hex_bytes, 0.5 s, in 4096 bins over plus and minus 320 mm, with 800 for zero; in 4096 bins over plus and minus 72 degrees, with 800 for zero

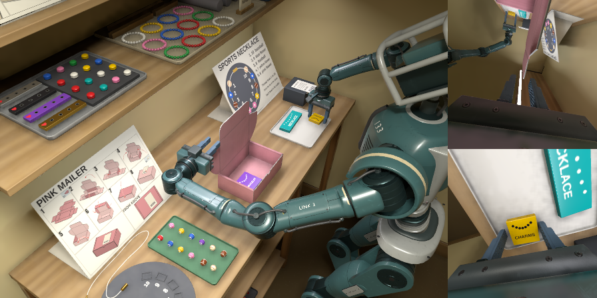R 434 1078 1432, 0 100 -1, -79 1 62, 67. L -34 843 977, 54 -1 84, -84 -1 54, 28. Base. Camera 1098, 0 66 75, 100 0 0

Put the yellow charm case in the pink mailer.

8008008008008008008B4800800800800800800BFD800800800
